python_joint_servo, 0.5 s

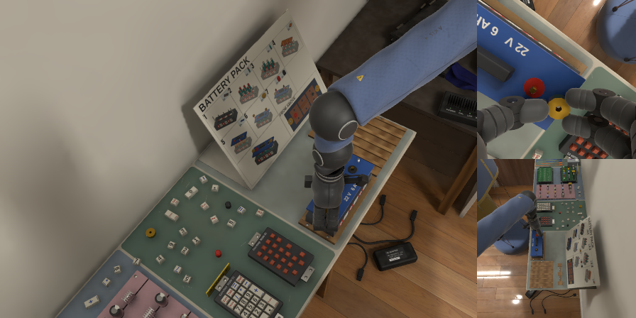R joints 101 44 -118 128 -69 -6 34, 574 -214 94, 0 1 -100, -73 69 0, 14, tips 0 -19 158, 15 18 160, -15 17 159. Torso joints 756. Base. Camera 263 183 1092, 47 -28 -83, -62 -78 -9
arm.servo_j([1.768, 0.770, -2.054, 2.231, -1.209, -0.099, 0.597])
arm.gripper.move(0.014)
arm.move_thumb(0.000, -0.019, 0.158)
arm.move_index(0.015, 0.018, 0.160)
arm.move_middle(-0.015, 0.017, 0.159)
torso.move(0.756)
base.move(0.000, 0.000, 0.000)

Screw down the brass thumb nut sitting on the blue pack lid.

arm.servo_j([1.751, 0.783, -2.020, 2.242, -1.237, -0.103, 1.571])
arm.gripper.move(0.000)
arm.move_thumb(0.000, -0.014, 0.156)
arm.move_index(0.015, 0.012, 0.158)
arm.move_middle(-0.015, 0.013, 0.158)
torso.move(0.750)
